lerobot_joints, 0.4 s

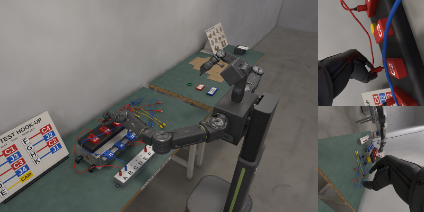R joints 87 91 -69 102 137 -71 -94, 449 -361 279, 55 19 -81, -10 98 16, 15, tips 13 20 105, 13 58 105, 6 36 62, -8 34 56, -18 32 50. L joints 97 64 -100 82 51 -30 -20, 686 448 206, 58 61 -54, -73 68 -1, 4, tips 13 -28 104, 13 -50 105, 6 -38 52, -9 -36 47, -18 -35 43. Torso joints 655. Base. Camera -247 1167 1137, 48 -66 -58, -81 -59 1
{"right_j1.pos": 87.3, "right_j2.pos": 91.0, "right_j3.pos": -69.1, "right_j4.pos": 102.3, "right_j5.pos": 137.5, "right_j6.pos": -70.6, "right_j7.pos": -94.2, "right_grip.pos": 18, "right_thumb_x.pos": 12.9, "right_thumb_y.pos": 20.0, "right_thumb_z.pos": 104.8, "right_index_x.pos": 12.9, "right_index_y.pos": 58.3, "right_index_z.pos": 104.9, "right_middle_x.pos": 5.7, "right_middle_y.pos": 36.1, "right_middle_z.pos": 61.8, "right_ring_x.pos": -8.4, "right_ring_y.pos": 33.5, "right_ring_z.pos": 55.7, "right_little_x.pos": -17.6, "right_little_y.pos": 32.5, "right_little_z.pos": 49.7, "left_j1.pos": 97.1, "left_j2.pos": 64.1, "left_j3.pos": -100.5, "left_j4.pos": 82.1, "left_j5.pos": 50.8, "left_j6.pos": -30.3, "left_j7.pos": -19.6, "left_grip.pos": 4, "left_thumb_x.pos": 13.2, "left_thumb_y.pos": -28.0, "left_thumb_z.pos": 103.7, "left_index_x.pos": 13.1, "left_index_y.pos": -50.3, "left_index_z.pos": 105.0, "left_middle_x.pos": 5.6, "left_middle_y.pos": -38.2, "left_middle_z.pos": 52.2, "left_ring_x.pos": -8.7, "left_ring_y.pos": -36.3, "left_ring_z.pos": 46.6, "left_little_x.pos": -18.4, "left_little_y.pos": -35.3, "left_little_z.pos": 42.7, "t1.pos": 654.8, "forward.pos": 0.0, "left.pos": 0.0, "turn_left.pos": 0.0}

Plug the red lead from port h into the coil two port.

{"right_j1.pos": 87.3, "right_j2.pos": 91.0, "right_j3.pos": -69.1, "right_j4.pos": 102.3, "right_j5.pos": 137.4, "right_j6.pos": -70.6, "right_j7.pos": -94.2, "right_grip.pos": 17, "right_thumb_x.pos": 13.0, "right_thumb_y.pos": 20.1, "right_thumb_z.pos": 104.9, "right_index_x.pos": 12.8, "right_index_y.pos": 58.7, "right_index_z.pos": 104.7, "right_middle_x.pos": 5.7, "right_middle_y.pos": 36.2, "right_middle_z.pos": 62.0, "right_ring_x.pos": -8.4, "right_ring_y.pos": 33.6, "right_ring_z.pos": 55.7, "right_little_x.pos": -17.3, "right_little_y.pos": 32.4, "right_little_z.pos": 49.7, "left_j1.pos": 95.7, "left_j2.pos": 64.1, "left_j3.pos": -100.2, "left_j4.pos": 82.4, "left_j5.pos": 47.8, "left_j6.pos": -29.7, "left_j7.pos": -17.4, "left_grip.pos": 0, "left_thumb_x.pos": 13.3, "left_thumb_y.pos": -36.0, "left_thumb_z.pos": 101.9, "left_index_x.pos": 14.2, "left_index_y.pos": -42.1, "left_index_z.pos": 102.5, "left_middle_x.pos": 5.6, "left_middle_y.pos": -37.4, "left_middle_z.pos": 52.8, "left_ring_x.pos": -8.8, "left_ring_y.pos": -36.6, "left_ring_z.pos": 46.3, "left_little_x.pos": -18.0, "left_little_y.pos": -35.1, "left_little_z.pos": 43.0, "t1.pos": 654.8, "forward.pos": 0.1, "left.pos": 0.1, "turn_left.pos": 0.0}
